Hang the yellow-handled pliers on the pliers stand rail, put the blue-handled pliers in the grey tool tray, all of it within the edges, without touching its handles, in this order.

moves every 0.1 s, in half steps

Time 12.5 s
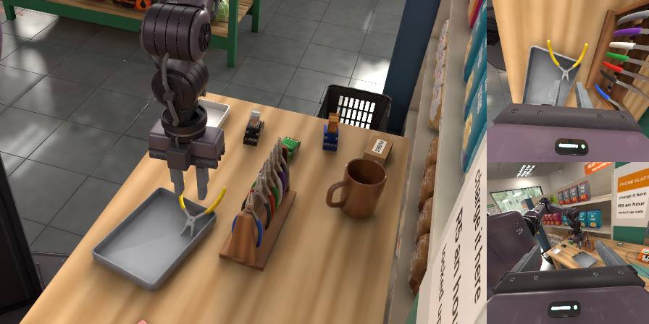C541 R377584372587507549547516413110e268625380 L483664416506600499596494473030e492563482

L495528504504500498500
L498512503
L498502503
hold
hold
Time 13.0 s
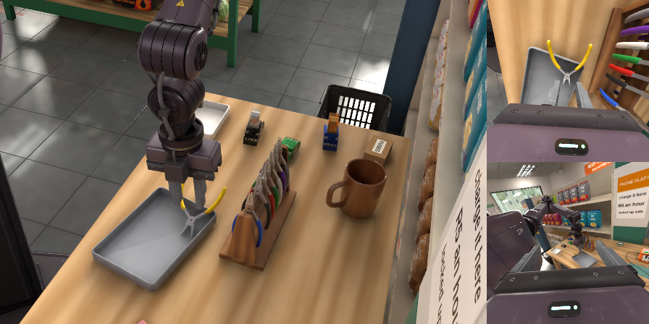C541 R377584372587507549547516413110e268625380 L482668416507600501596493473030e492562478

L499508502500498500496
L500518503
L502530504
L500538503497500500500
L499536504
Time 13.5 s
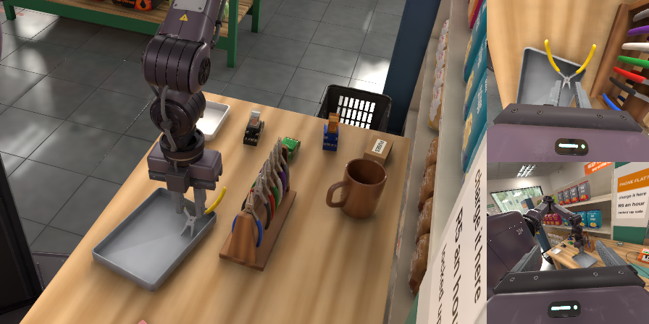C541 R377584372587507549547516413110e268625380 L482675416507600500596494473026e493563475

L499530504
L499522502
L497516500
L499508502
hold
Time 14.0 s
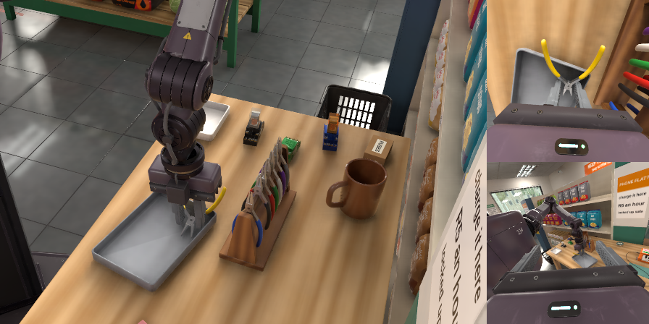C541 R377584372587507549547516413110e268625380 L482681416507600500596494474026e494565472

hold
L499498502500500500497
L499498502500500500496
hold
hold
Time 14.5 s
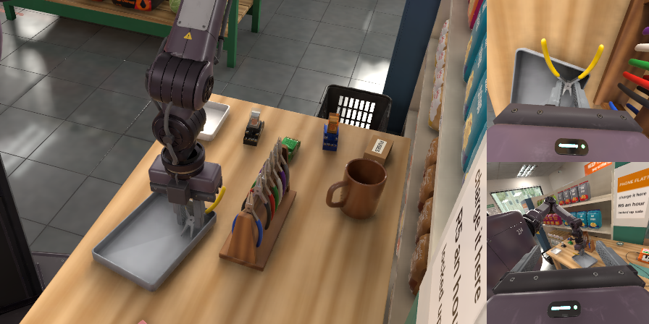C541 R377584372587507549547516413110e268625380 L482681416507600500596494474022e494565473

L499498502500500500497
hold
L499498502500500500497
hold
L499500502500500500497
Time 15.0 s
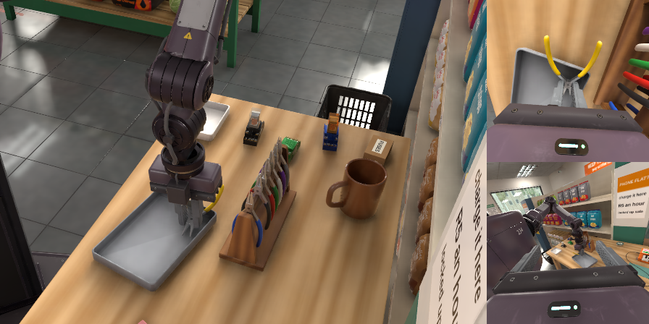C541 R377584372587507549547516413110e268625380 L482681416506600500596494474014e494565472

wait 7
L499498502500500500497
L499498502500500500496
L499498502500500500509
hold
hold
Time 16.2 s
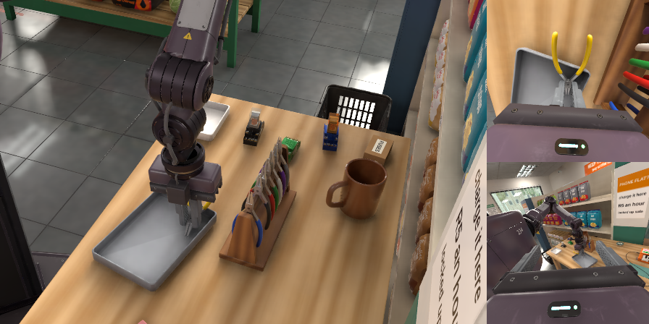C541 R377584372587507549547516413110e268625380 L482681416506600500596494474012e494565472

L499500502498500499497
hold
hold
L500488503500498503509
L499474504502498504500
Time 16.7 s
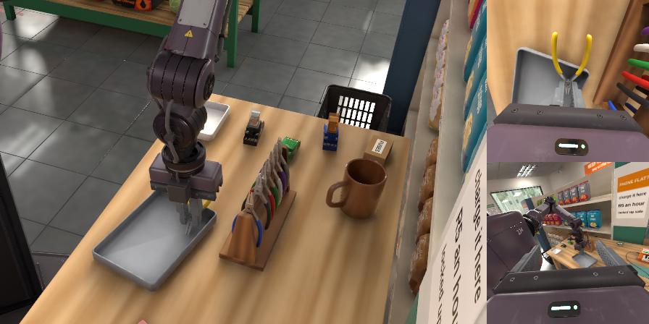C541 R377584372587507549547516413110e268625380 L482679416505600500596495474012e494565473

L499454504504498505500
L500436510508498506497
L503424517515498503509
L504420522520498499500
L505416523518500498500e477430484
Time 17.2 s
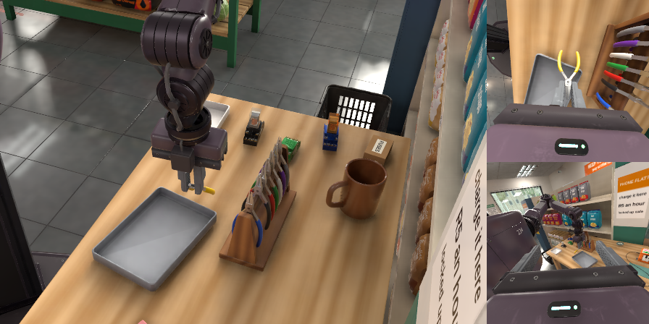C541 R377584372587507549547516413110e268625380 L483660420503599511597500476012e491559477

L507412522513502499500e463414493
L508406513499502502500e465444536
L508404503485502504500e466476572
L507410497475504507500e456474576
L507414493473504508500e446466572
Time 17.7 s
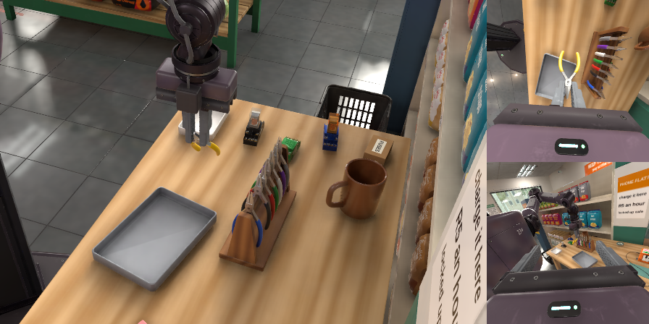C541 R377584373587507549547516413110e268625380 L485636421499600501596501473012e481545490

L511420488469504510500e452490574
L512432486463506511500e462520578
L518452485459506513500e469536576
L520470485456506513500e469538564
L518484488463504511500
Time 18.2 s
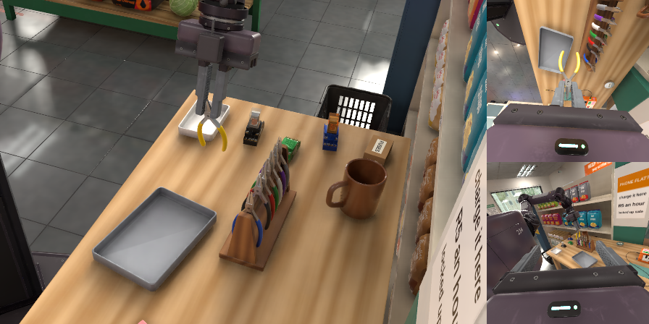C541 R377584372587507549547516413110e268625380 L490622417487593465595501467012e469550510

L511490491475502507500
L503494495488502504500
hold
hold
L499498502
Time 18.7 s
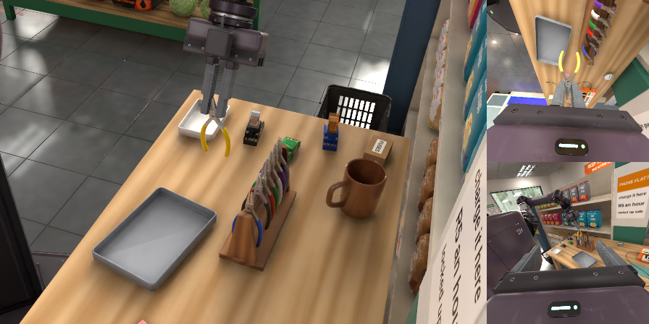C541 R377584372587507549547516413110e268625380 L491621416484589458594501466012e467552514

hold
L504498498498500499500
L513500492497500500500
L532502483493500503500
L551502473489500502500
L559508468489500502500
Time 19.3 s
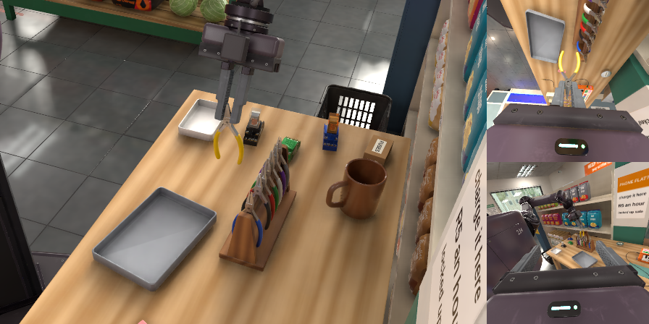C541 R377584372587507549547516413110e268625380 L498622412483587453594500466012e471554511

L558516470489500502500
L542534478490500503500
L522554489494500501500
L508568496
L500576500498500499500
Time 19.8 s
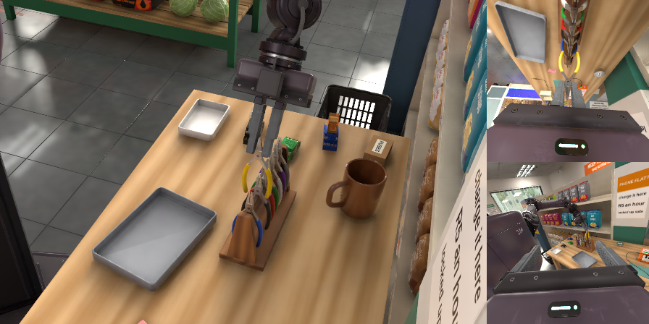C541 R377584372587507549547516413110e268625380 L509634406481583448594500466012e479561506

L497576500
L497568500
L498554503
L498538503
L498526503
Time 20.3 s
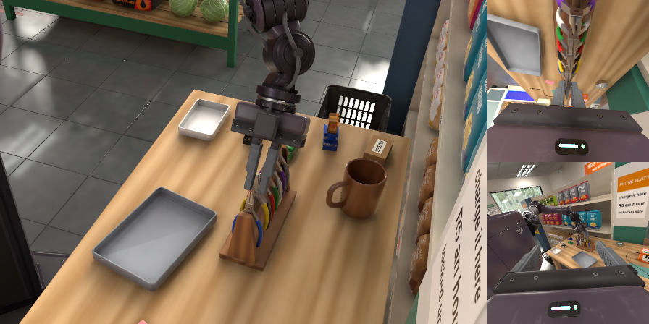C541 R377584372587507549547516413110e268625380 L509651406481583448594500466012e482565504

L496516502
L497510500
hold
hold
L499498502500500500516
hold
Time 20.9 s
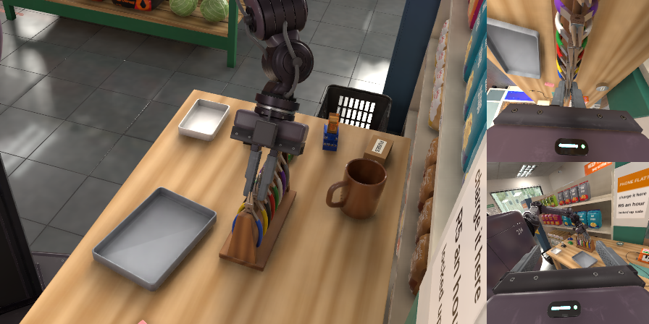C541 R377584372587507549547516413110e268625380 L508654406481583448594500466012e483566503

hold
hold
hold
hold
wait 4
L496498499
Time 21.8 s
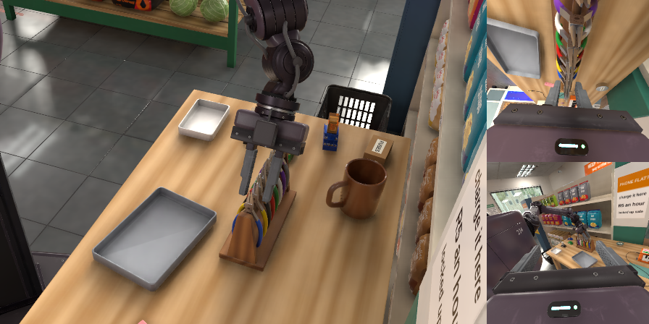C541 R377584372587507549547516413110e268625380 L509654407481583448594500466028e483566503

hold
hold
L496498499
L493496490501500498500
L489496478504500498500
L486502475508500499500
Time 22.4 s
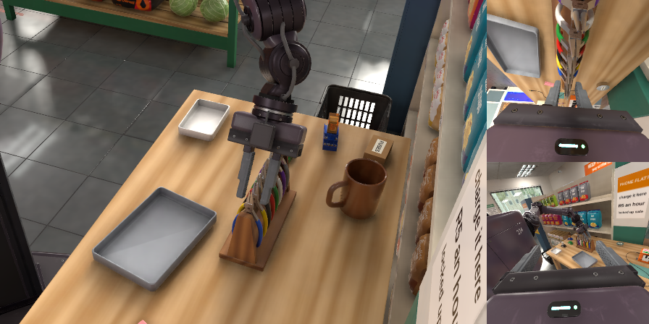C541 R377584373587507549547516413110e268625380 L507654404482584449594500466028e484568502

L489506480511500498500
L494502491507500497500
hold
hold
hold
